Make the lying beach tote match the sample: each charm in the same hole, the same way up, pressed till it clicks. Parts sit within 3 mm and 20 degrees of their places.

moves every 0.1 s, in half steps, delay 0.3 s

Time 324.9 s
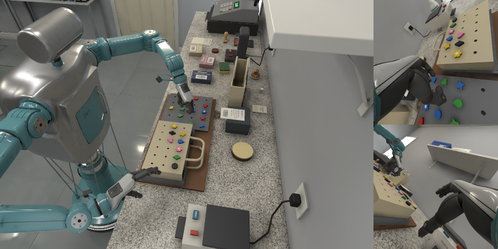C546 R470670352566563541552423537096t515488623i521606624m504606625e363631313 L503684462499600501441499580019t517477606i517429608m507456574e454638544

L522520544499498497500
L508508517
hold
hold
hold
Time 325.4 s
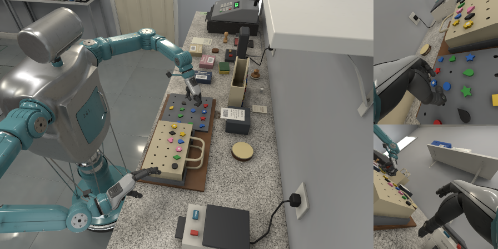C546 R470670352565563541552423537096t515488623i521606624m504606625e363631313 L511690478500600500439500579019t517477606i517429608m507456574e450640551

hold
L499500497
hold
hold
hold
L501532498
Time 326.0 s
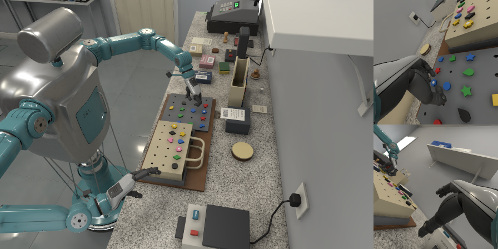C546 R470670352566563541552423537096t515488623i521606624m504606625e363631313 L511690477500600501439500579019t517477606i517429608m507456574e450640551

L502562497499502502500
L501568498
L500554500
L497530501
L500510500
hold
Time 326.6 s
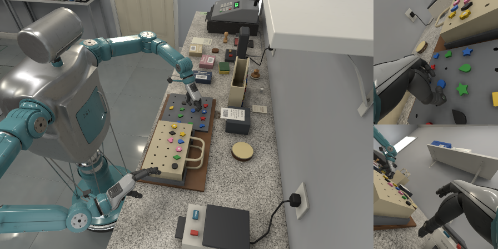C546 R470670352565563541552423537096t515488623i521606624m504606625e363631313 L511701477499600500440499580019t517477606i517429608m507456574e450646550

L500500500
Li500503500
Lt500497500i500505500
Li500505500
Lt500496500i500505500
Li501505500
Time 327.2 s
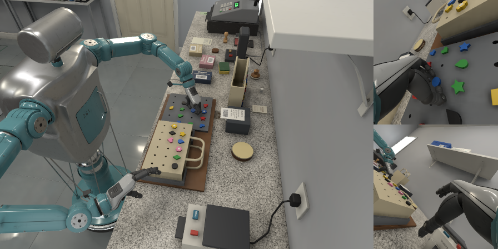C546 R470670352566563541552423537096t515488623i521606624m504606625e363631313 L511703477500600500440500580018t517477606i517430608m507456574e450646550

Lt501497500i501505500
Lt500502500i500501499
Lt500499499i500502498m500500499
L500496500i500503498m500500497
L500478500t500496499
